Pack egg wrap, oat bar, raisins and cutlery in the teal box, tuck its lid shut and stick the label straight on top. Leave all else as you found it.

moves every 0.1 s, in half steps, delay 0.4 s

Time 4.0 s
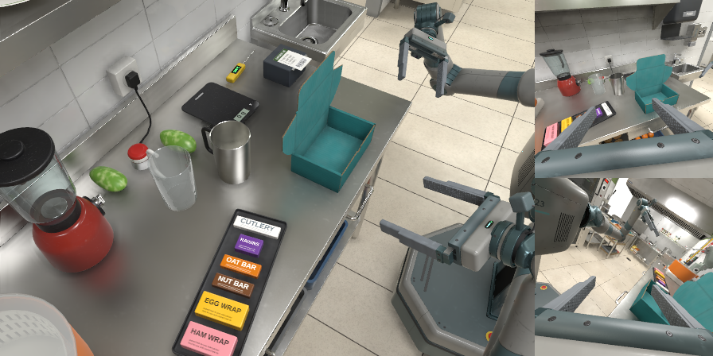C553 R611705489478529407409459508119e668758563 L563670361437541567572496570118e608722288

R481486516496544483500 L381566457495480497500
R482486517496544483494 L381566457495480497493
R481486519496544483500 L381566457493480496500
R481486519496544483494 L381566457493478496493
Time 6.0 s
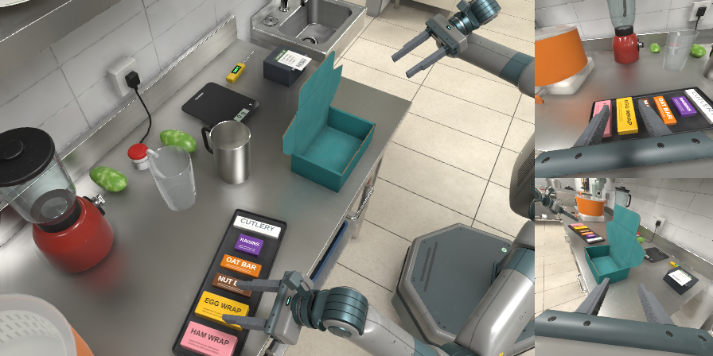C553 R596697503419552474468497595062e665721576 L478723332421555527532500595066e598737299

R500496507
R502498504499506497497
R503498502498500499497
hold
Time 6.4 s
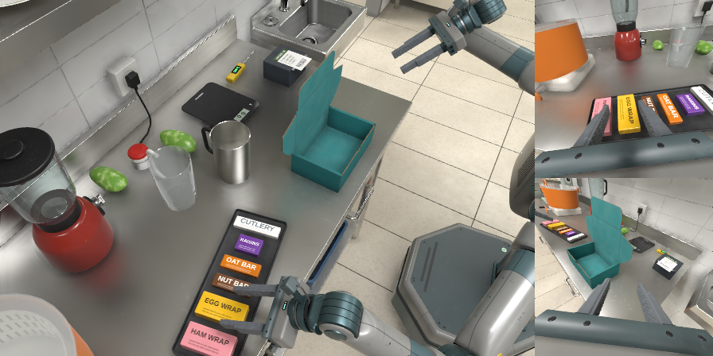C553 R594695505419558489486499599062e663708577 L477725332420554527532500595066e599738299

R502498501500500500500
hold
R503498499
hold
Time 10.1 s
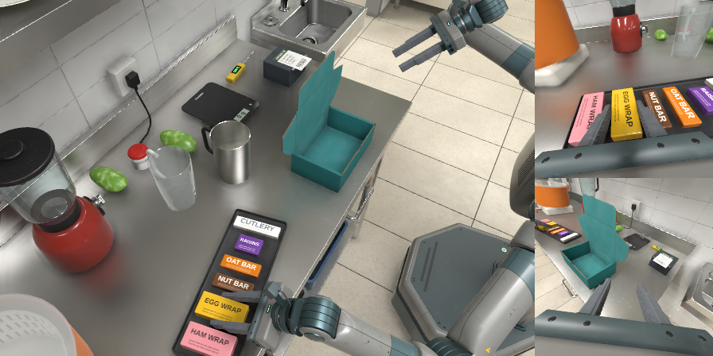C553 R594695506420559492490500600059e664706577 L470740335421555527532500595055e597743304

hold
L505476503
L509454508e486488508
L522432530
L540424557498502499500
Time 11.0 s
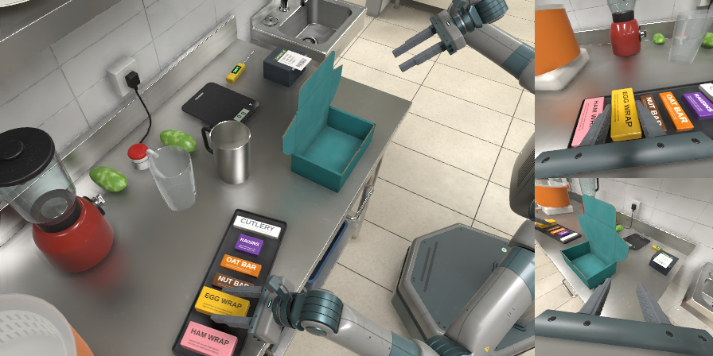C553 R594695506420559492490500600059e664706577 L472732339421556527532500595054e595741305

L579470619499508497500e479508527
L579468619500508496500e471506536
L579470619500506496500
L578468621499506494500
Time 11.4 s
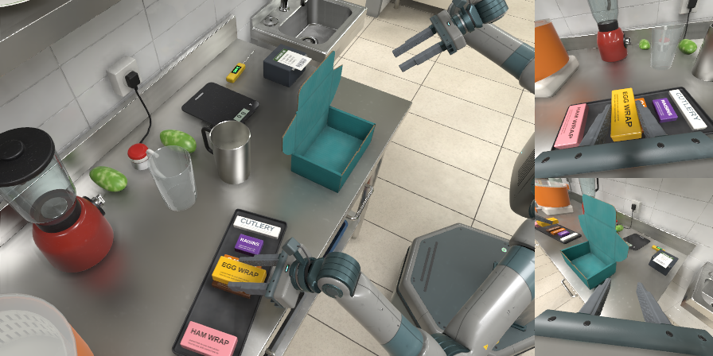C553 R594695506420559492490500600059e664706577 L483725356423557528535501594054e593740306

L580470622498508496500
L578468621498508496500
L578470621498508496500
L579470619499508494500
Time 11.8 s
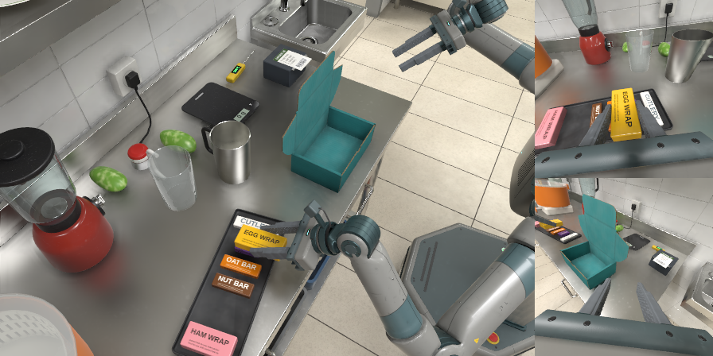C553 R594695506420559492490500600059e664706577 L495721375425559531538501592054e589740312

L578474621e449470565
L577476623499508497500e454446549
L577480623499506497500e457432539
L577484623498508496500e456428548
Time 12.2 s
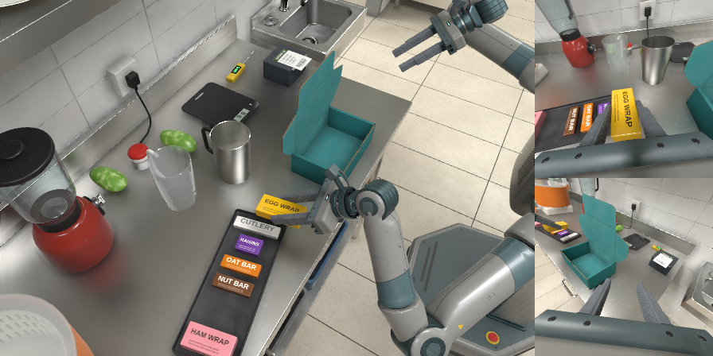C553 R594695506420559492490500600059e663706577 L508717394428562532542501591054e580738322

L577490623499508494500e458426554
L576494624e458422561
L575498626500506496500e459428571
L574500623500506496500e462426577
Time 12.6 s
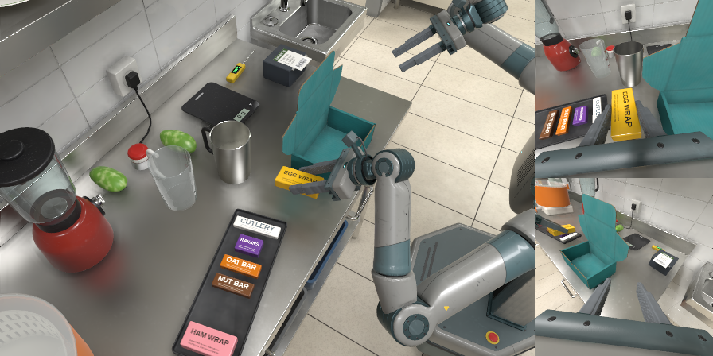C553 R594695506420559492490500600059e663705577 L520714414430563534544501590054e573729330

L573500625499508494500e464422581
Re500506500 L574500623498508496500e468420591
L573500622498508496500e471424600
L572502619e479422602
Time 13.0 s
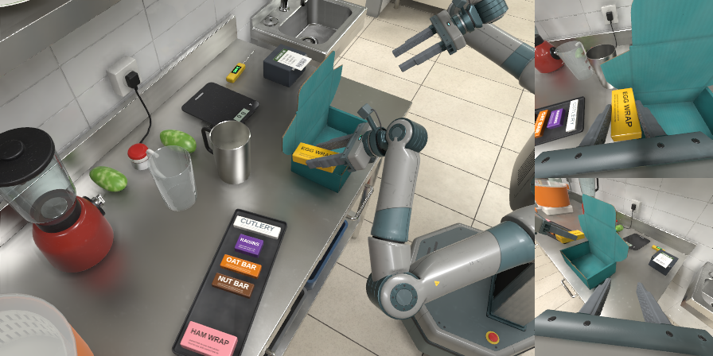C553 R594695506420559492490500600059e663706577 L532714434433565536547501588054e566717341

L565502608499506497500e485438597
L557502594499506497500e491446584
L543498571e496454563
L532498550e499462547
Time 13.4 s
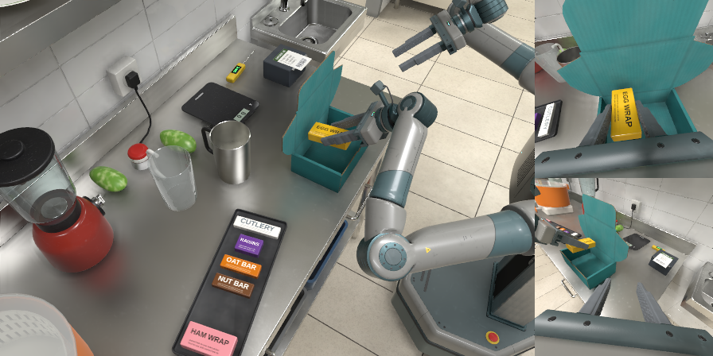C553 R594695506420559492490500600059e663705577 L543714454435567537550501586054e561703357

L520498529
hold
hold
hold
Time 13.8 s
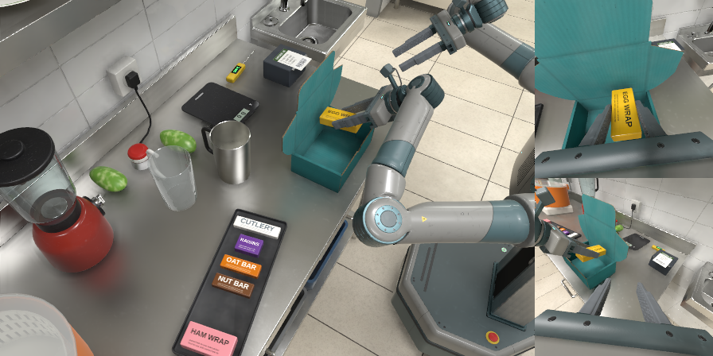C553 R594695506420559492490500600059e663706577 L550714468437568538552501585054e560695369

hold
hold
hold
L500498496
hold
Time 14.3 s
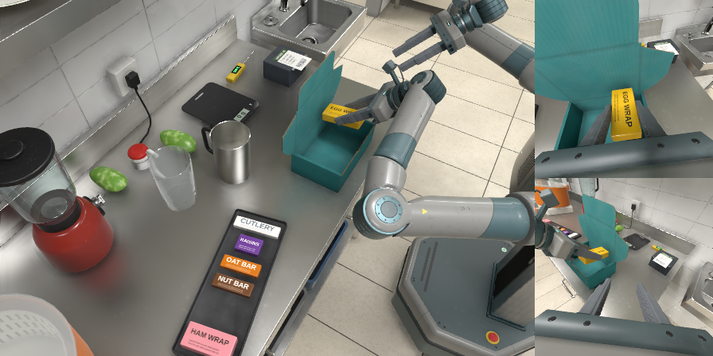C553 R594695506420559492490500600059e663706577 L552715469437568538553501585054e560693370

hold
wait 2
L501516498501500498500
L498538499499500497500
L496566502498500496500
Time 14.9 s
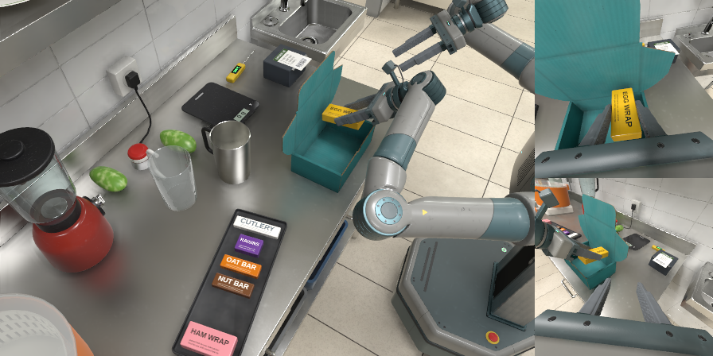C553 R594695506420559492490500600059e663706577 L551715469437568538553501585054e560694370

L493584503498500496500
L493590503498500496500
L494586501
L499572502499502497500
L500556500
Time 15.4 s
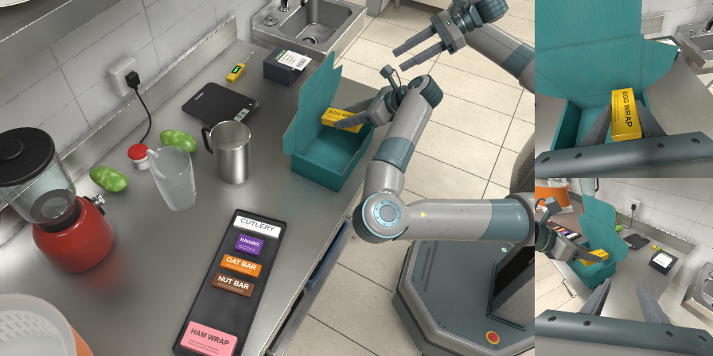C553 R594695506420559492490500600059e663706577 L551721469438569538553500585054e560699369

L501542498
L503534499
L503520499
L503512499500500500507
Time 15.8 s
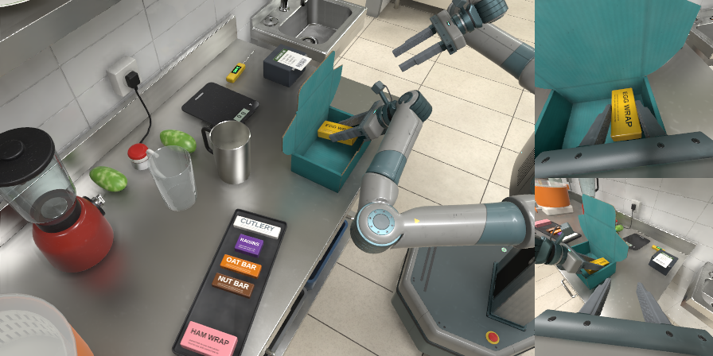C553 R594695506420559492490500600059e663706577 L550735470440570537553500585054e560708368

hold
L501500498
hold
hold
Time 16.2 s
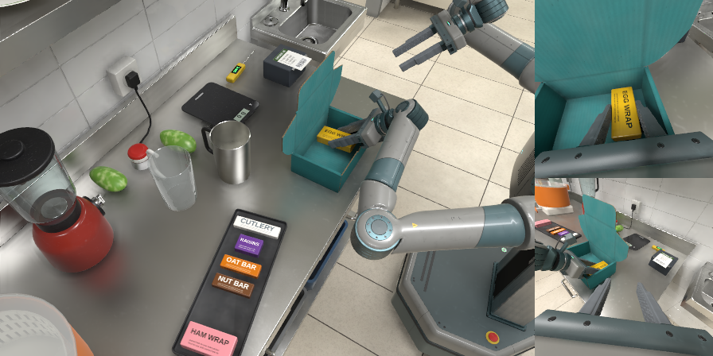C553 R595695506420559492490500600059e663706577 L550740470440570538553500585054e560711368

hold
L501476498e499482502
L499452497e499462502
L499416494e498444503
L496390491e501432503
L494376482e503424495
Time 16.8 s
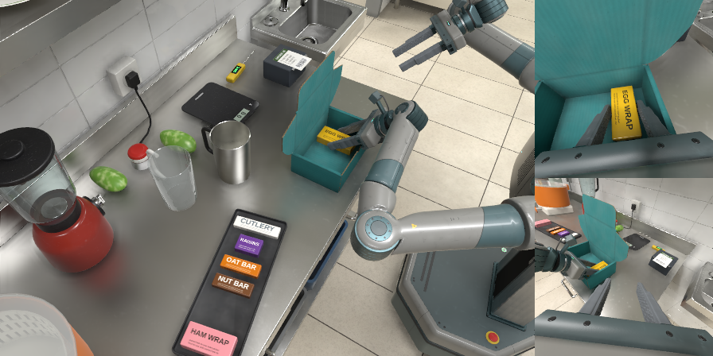C553 R594695506420559492490500600059e663706577 L550741470440570538553500585061e560711367

L486376470500498500496e505430484
L469406439502496501500e509456447
L453444408501494503497e513484410
L442480384502494504500e521508382
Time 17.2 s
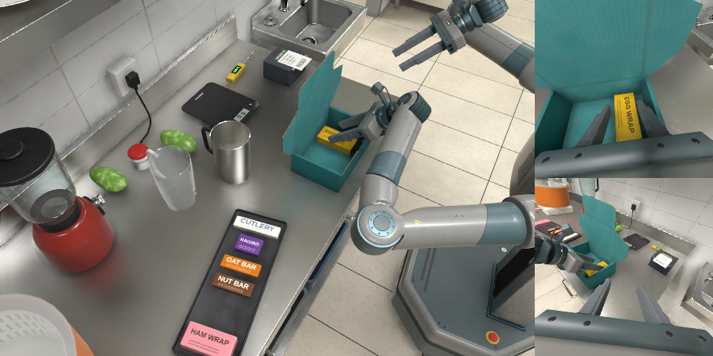C553 R594695506419559492490500600059e664706577 L549728469440570538553500585061e560700367

L437496374501492506497
L435502373503492507500
L435502373503492507497
L435504373503492507500
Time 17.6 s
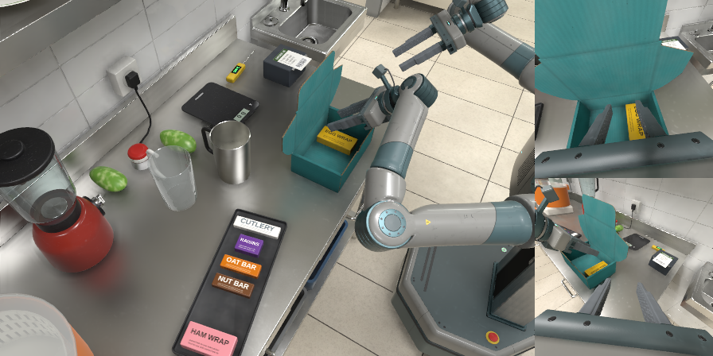C553 R594695506420559492490500599059e663706577 L544714459439570537551500586054e562695356

L433504372501492506500
L433504372501492506500e557520387
L432504374501492506497e563512391
L434502375503492507500
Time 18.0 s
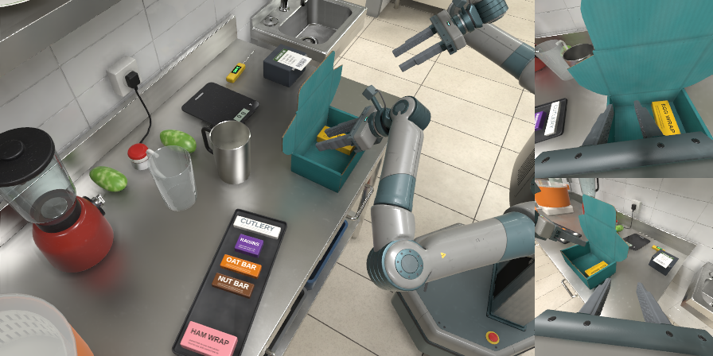C553 R594695506420559492490500599059e664706577 L533714439435567535548500588048e568699334

L433502376503492507500
L431504375503490507500
L430504377503490507500
L430504377503490507500
